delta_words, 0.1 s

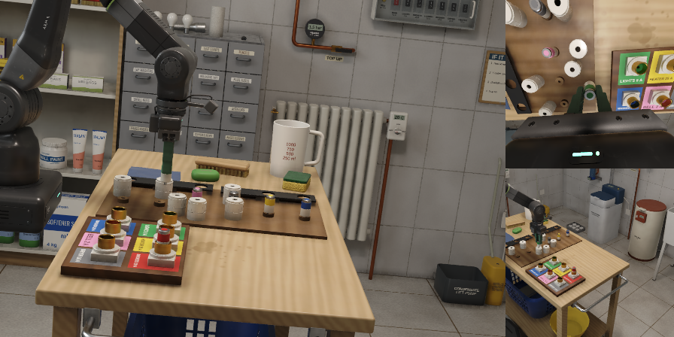R -141 468 1807, 1 100 0, 5 0 -100, 22. Base. Camera 1447, 3 24 97, 99 -10 0

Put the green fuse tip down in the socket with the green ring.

R right 10 down 1 near 55 tipaway 0 close 22 B500500500
